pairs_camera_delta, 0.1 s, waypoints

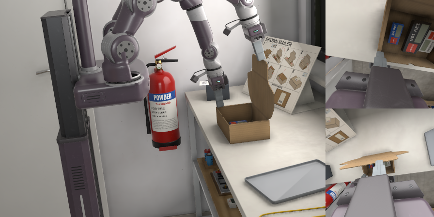R 361 -191 1737, 35 88 31, 9 30 -95, 0. L 234 -20 1935, 20 93 31, 10 29 -95, 0. Base. Camera 676, -10 -95 -30

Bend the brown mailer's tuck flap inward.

R: position x=-49 y=+22 z=+2 rotation rx=+0.0 ry=+0.6 rz=-1.5 grip=+1 | L: position x=+0 y=+2 z=+1 rotation rx=+0.0 ry=+0.0 rz=-0.1 | base forward=+0 left=+0 turn_left=+0.0
